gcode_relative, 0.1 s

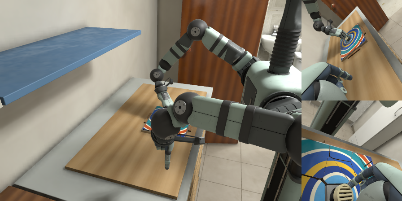R 429 -220 49, -2 -9 -100, -57 82 -6, 18, tips 13 18 104, 13 60 105, 6 38 52, -9 36 47. L 405 244 178, -1 0 -100, -18 98 0, 51, tips 13 4 105, 13 -82 106, 6 -37 62, -8 -34 55. Base. Camera 370 782 639, 13 -88 -46, -99 -15 0

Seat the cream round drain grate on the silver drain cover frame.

T1 G91 G1 X0.1 Y0.1 Z-2.0 A0.0 B-0.6 C0.0 S2.8
T2 G91 G1 X0.0 Y0.0 Z0.0 A0.0 B0.0 C0.0 S50.8
